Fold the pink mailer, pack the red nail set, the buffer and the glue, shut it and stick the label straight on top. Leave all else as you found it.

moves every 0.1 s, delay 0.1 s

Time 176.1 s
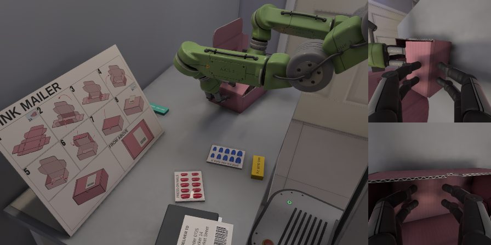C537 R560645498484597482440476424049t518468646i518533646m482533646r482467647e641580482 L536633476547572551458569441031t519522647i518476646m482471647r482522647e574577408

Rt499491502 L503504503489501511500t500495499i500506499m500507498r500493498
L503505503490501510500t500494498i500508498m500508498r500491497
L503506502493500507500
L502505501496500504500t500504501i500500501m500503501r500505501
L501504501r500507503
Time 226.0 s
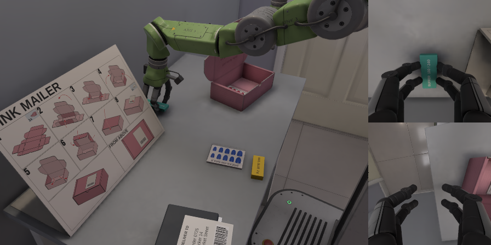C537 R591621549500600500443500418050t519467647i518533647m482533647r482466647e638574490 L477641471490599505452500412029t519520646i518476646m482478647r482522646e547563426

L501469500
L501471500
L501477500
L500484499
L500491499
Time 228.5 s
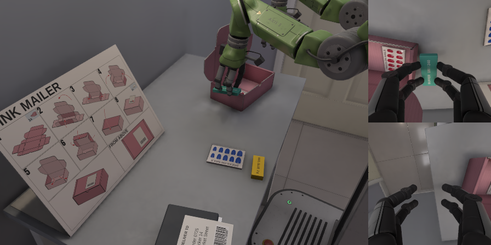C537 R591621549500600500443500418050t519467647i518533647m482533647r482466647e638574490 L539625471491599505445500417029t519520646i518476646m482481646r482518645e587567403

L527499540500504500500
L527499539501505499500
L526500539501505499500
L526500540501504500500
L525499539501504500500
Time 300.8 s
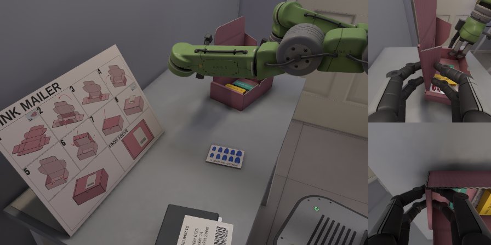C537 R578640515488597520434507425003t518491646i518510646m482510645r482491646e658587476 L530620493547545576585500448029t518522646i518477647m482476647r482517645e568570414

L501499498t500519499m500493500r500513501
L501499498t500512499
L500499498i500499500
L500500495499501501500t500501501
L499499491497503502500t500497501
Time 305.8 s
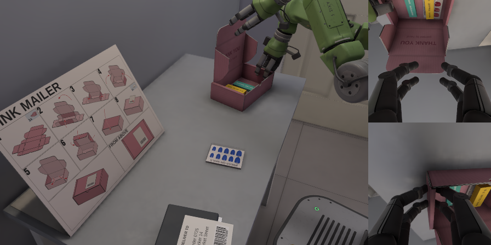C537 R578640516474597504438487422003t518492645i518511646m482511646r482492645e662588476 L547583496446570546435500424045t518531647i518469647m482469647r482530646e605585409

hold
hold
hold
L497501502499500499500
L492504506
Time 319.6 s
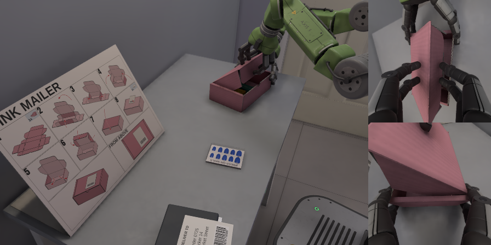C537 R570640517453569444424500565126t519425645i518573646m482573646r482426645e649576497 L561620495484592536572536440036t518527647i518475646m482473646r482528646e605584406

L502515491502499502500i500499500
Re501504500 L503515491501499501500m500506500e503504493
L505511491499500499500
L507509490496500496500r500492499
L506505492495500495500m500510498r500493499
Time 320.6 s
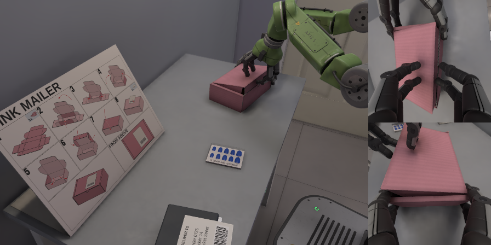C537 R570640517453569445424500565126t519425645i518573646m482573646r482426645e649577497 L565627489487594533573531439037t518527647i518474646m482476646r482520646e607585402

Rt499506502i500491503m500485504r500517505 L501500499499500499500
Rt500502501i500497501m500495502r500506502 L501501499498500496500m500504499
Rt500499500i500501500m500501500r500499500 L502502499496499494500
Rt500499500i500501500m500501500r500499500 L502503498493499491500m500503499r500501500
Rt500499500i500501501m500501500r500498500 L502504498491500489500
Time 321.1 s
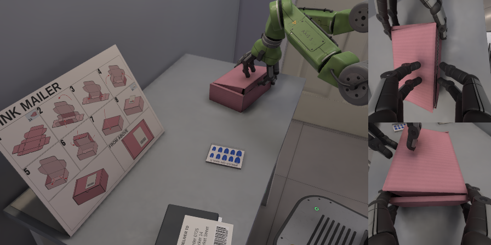C537 R570640517453569445424500565126t519423644i518575645m482575646r482424645e649577497 L565627489493596529575524438037t518527647i518474646m482476646r482526646e605583406

Rt500499500i500501501m500502500 L502507498493500491500m500503499
Rt500496498i500505498m500505498r500496498 L502509498495500494500
Rt500492495i500509494m500509495r500492495 L503509498497500496500m500503500
Rt500486490i500515489m500513491r500487491 L502507499498500497500m500502500
Rt500490492i500511491 L500501500500500500500
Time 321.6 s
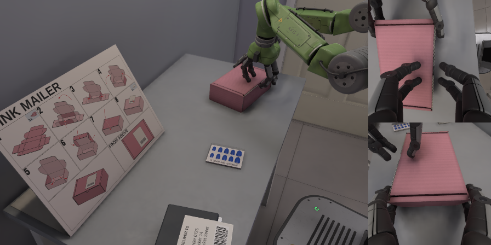C537 R570641517453569445424500565126t519415640i518583642m482582643r482418642e649577496 L566631488505598518577508436037t518527647i518474646m482476646r482526646e601581411

R501498500t500496496i500506495r500494495 L498494501502500502500m500499501
R505494504t500501500i500501499 L495484503505500506500m500498501
R509488509502500498500t500502502 L493476505507500508500m500497501
R516479517505500496500 L494477505507500508500
R521472523506499495500 L496483504505500506500m500498500
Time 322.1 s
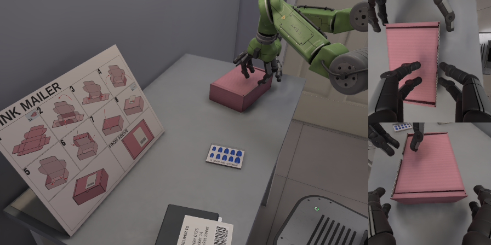C537 R573637520454571446424500565126t519409636i518591635m482590636r482410636e651574497 L564624490497597525575519437037t518527647i518474646m482475647r482526646e603581408

R519474521505499496500 L498491501
R514481515503500497500 L499497500501500501500
R507490507502500498500
hold
hold
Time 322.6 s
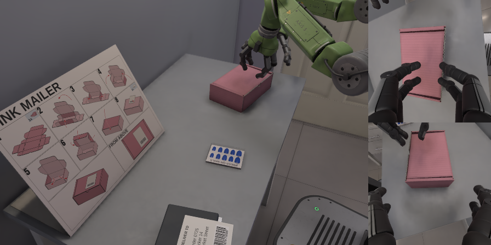C537 R580628529458577451424500564126t519410636i518591635m482590636r482410636e652570498 L562621491493596529575524438037t518527647i518474646m482474646r482526646e603581408

hold
R500490499 L498499494
R500480499 L496500489
R501476499 L495500487
R501478499 L495500488
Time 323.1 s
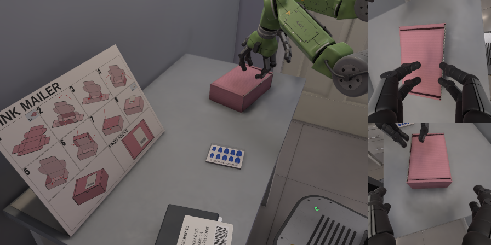C537 R580622529458577451424500564126t519410636i518591635m482590636r482410636e653567498 L561621488493596529575524438037t518527647i518474646m482474646r482526646e604581406

R500487499 L497500492
R500496499
hold
hold
R501499499 B500500501
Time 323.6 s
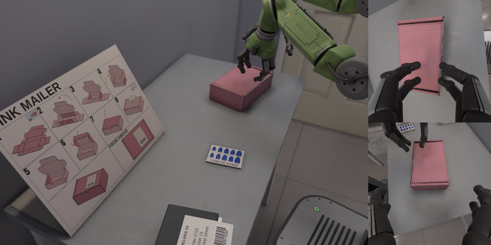C537 R580618529459577451423500564126t519410636i518591635m482590636r482410636e652565498 L560621486493596529575524438037t518527647i518474646m482474646r482526646e604582405

B497500509
B491500522
B484499538
B478499551
B473499561
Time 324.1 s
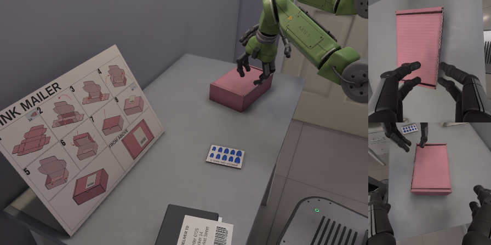C537 R575618519463577447418500558126t519410636i518591635m482590636r482410636e650565493 L558621475491596528580524444037t518527647i518474646m482474646r482526646e611582395

B471498567
B470498570
L500500500 B472498567
B474498561
B479498551
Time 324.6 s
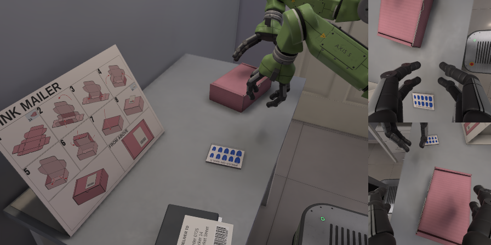C537 R566617487477577440406500535126t519410636i518591635m482590636r482410636e644565481 L561621440484595525591524466037t518527647i518474646m482474646r482526646e631582377

B484499539
B491500523
hold
hold
hold
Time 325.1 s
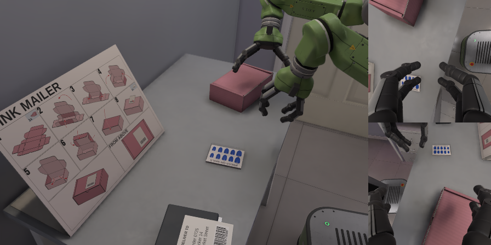C537 R565617474483577438403500526126t519410636i518591635m482590636r482410636e643565477 L565621427481595523594524475037t518527647i518474646m482474646r482526646e638582372

hold
hold
hold
hold
hold
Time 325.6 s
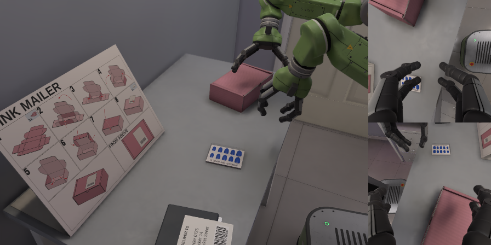C537 R565617474483577438403500526126t519410636i518591635m482590636r482410636e643565477 L564621427481595523594524475037t518527647i518474646m482474646r482526646e639582372

hold
Rt500504503i500497502m500495503r500503502 L495500492500500502500t500495499i500503500m500504500r500497500
Rt500505504i500496503m500494504r500504503 L489500484501499505500i500504500m500505500r500495500
Rt500505504i500496503r500504503 L482501474501499508500t500495500
Rt500505503i500497503m500496503r500504503 L477502466501499511500t500498499i500503499m500504499r500496499
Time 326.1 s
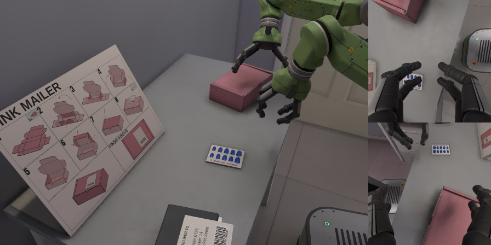C537 R565618474483577438403500526126t519414639i518588637m482586639r482412638e643565477 L560621423477594524593529476030t518523646i518477646m482477646r482523646e640583370

Rt500505503i500496503m500496503r500504503 L474502463501498512500t500490497i500515496m500515495r500486495
Rt500504503i500496503m500495503r500504503 L473502463501498512500t500498500i500502500m500503500r500497500
Rt500503502i500495503m500495503r500504503 L472502463501498512500t500493498i500510497m500510497r500490497
Rt500503502i500495503m500495503r500504503 L472502462501498512500t500505502i500494503m500493503r500507503
Rt500504502i500495503m500496503r500505503 L473502463500498512500r500506502
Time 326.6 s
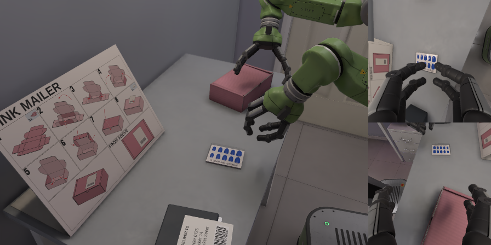C537 R565618474483577438403500526126t519420643i518583641m482580643r482418642e643565477 L545623403457587525585548479014t518515645i518486644m482487644r482513644e644588366

Ri500496503m500496503r500505503 L473502463500498512500
Rt500503501i500496502m500495502r500506503 L473502463501498512500
Rt500502501i500495502m500493501r500505502 L475502463501498512500
Rt500502501i500495503m500493501r500505502 L481502461501498512500i500499500m500499500
Rt500502501i500497502m500495500r500504501 L489502459501498512500
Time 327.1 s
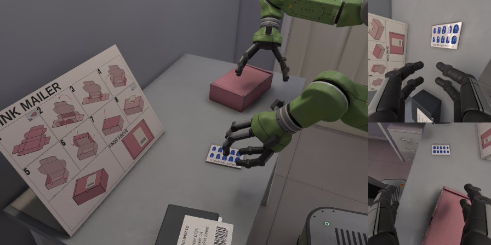C537 R565618474483577438403500526126t519424646i518576645m482572647r482425646e643565477 L529624383439575525574565483025t518521647i518480647m482480647r482521646e644592365

Rt500503501i500496501m500495500r500506501 L499502456501498513500
Rt500504500i500495500m500495500r500506500 L506502455501498512500
Rt500504500i500495500m500495500r500505500 L509503454500498512500
Rt500504500i500495500m500495500r500504500 L508503454500498512500
Rt500504500i500495500m500496500r500505500 L508503454501498512500
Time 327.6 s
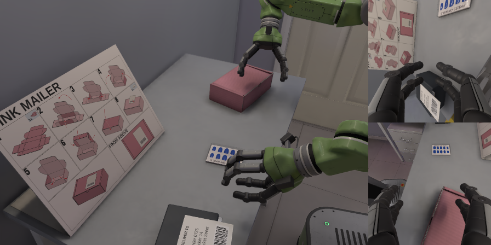C537 R565617474483577438403500526123t519430647i518569647m482563647r482433647e643565477 L529625359423559525558580487026t518521647i518479647m482479647r482521646e651595365

Rt500504500i500495500m500496500r500505500 L507503454501498512500
Rt500504500i500495500m500496500r500505500 L508503455501498511500
Rt500504500i500495500m500495500r500504500 L508502456500499511500
Rt500504500i500495500m500495500r500504500 L507502464500499509500
Rt500504500i500495500m500495500r500505500 L504501475500499506500
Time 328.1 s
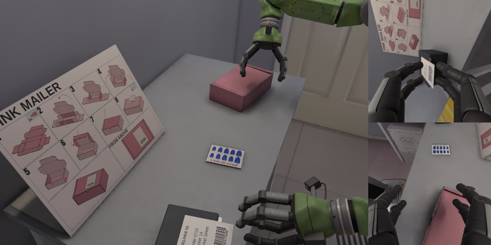C537 R565618474483577438403500526108t519437647i518561647m482557647r482440647e643565477 L532626334412541524540591490026t518521647i518479647m482479647r482521646e649598364

Rt500504500i500495500m500495500r500505500 L502500488500499503500
Rt500504500i500495500m500495500r500505500
Rt500504500i500495500m500495500r500505500
Rt500504500i500495500m500495500r500505500
Rt500504500i500495500m500495500r500505500
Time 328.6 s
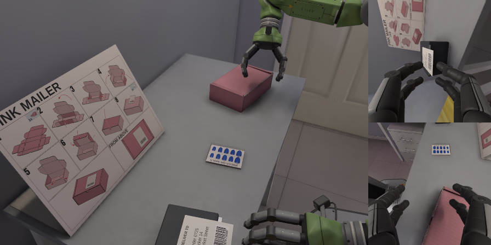C537 R565618474483577438403500526094t519443647i518554647m482550647r482448647e643565477 L533626330410538524536593490026t518521647i518479647m482479647r482521646e649598364

Rt500504500i500495500m500495500r500505500
Rt500504500i500495500m500495500r500505500
Rt500505500i500495500m500495500r500505500
Rt500505500i500495500m500495500r500505500
Rt500505500i500495500m500495500r500505500
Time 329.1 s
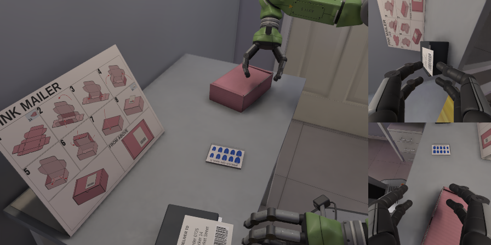C537 R565618474483577438403500526081t519450647i518547647m482543647r482455647e643565477 L533626330410538524536593490026t518521647i518479647m482479647r482521646e649598364

Rt500504500i500495500m500495500r500505500
Rt500504500i500495500m500495500r500505500
Rt500504500i500495500m500495500r500505500
Rt500504500i500495500m500495500r500505500
Rt500505500i500495500m500495500r500505500
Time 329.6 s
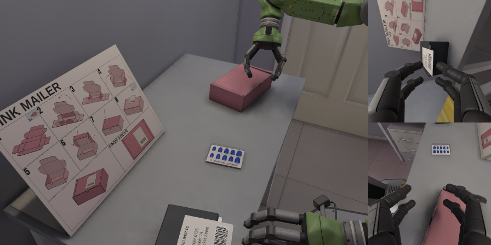C537 R565618474483577438403500526067t519457647i518540647m482536647r482462647e643565477 L533626330410538524536593490026t518521647i518479647m482479647r482521646e649598364

Rt500505500i500495500m500495500r500505500
Rt500505500i500495500m500495500r500505500
Rt500505500i500495500m500495500r500505500
Rt500505500i500495500m500495500r500505500
Rt500505500i500495500m500495500r500505500 L501500501
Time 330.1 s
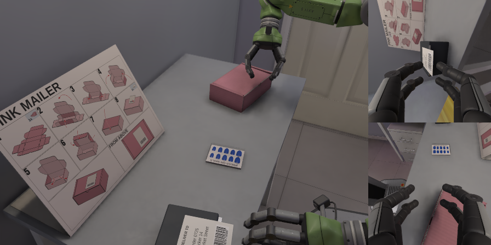C537 R565618474483577438403500526053t519464647i518533647m482529647r482469647e643565477 L533626330410538524536593490026t518521647i518479647m482479647r482521646e649598364

Rt500505500i500495500m500495500r500505500
Rt500505500i500495500m500495500r500505500
Rt500505500i500495500m500495500r500505500
Rt500505500i500495500m500495500r500505500
Rt500505500i500495500m500495500r500505500
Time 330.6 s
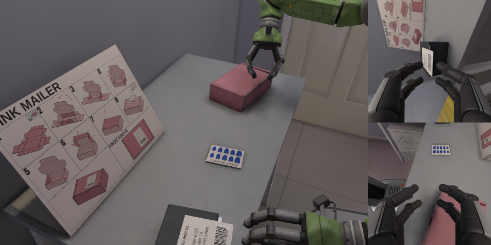C537 R565618474483577438403500526038t519472647i518525647m482521647r482476647e643565477 L533626330410538524536593490026t518521647i518479647m482479647r482521646e649598364

Rt500505500i500495500m500495500r500505500
Rt500505500i500495500m500495500r500505500
Rt500506500i500495500m500495500r500505500
Rt500505500i500495500m500495500r500505500
Rt500505500i500495500m500495500r500505500
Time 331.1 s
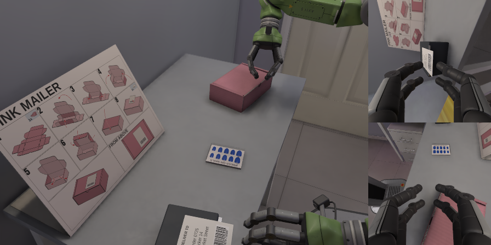C537 R565618474483577438403500526022t519480647i518518647m482514647r482483647e643565477 L533626330410538524536593490026t518521647i518479647m482479647r482521646e649598364

Rt500505500i500495500m500495500r500505500
Rt500505500i500495500m500495500r500505500
Rt500505500i500495500m500494500r500505500
Rt500505500i500495500m500495500r500505500
Rt500505500i500495500r500506500
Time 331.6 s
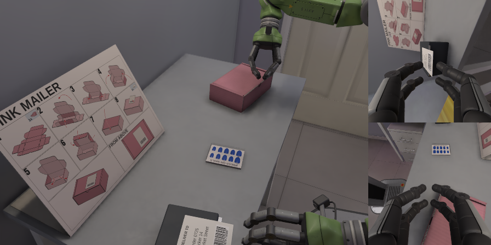C537 R565618474483577438403500526008t519488647i518511647m482507647r482490647e643565477 L533626330410538524536593490026t518521647i518479647m482479647r482521646e649598364

Rt500505500i500495500r500505500 L501500500
Rt500505500i500495500 L499502501500499501500
Rt500503499i500496499m500494498r500506498 L496506502501499503500
Rt500510495i500485493m500483492r500517492 L494509503501498504500
Rt500516491i500477487m500476486r500525486 L492511504501498504500
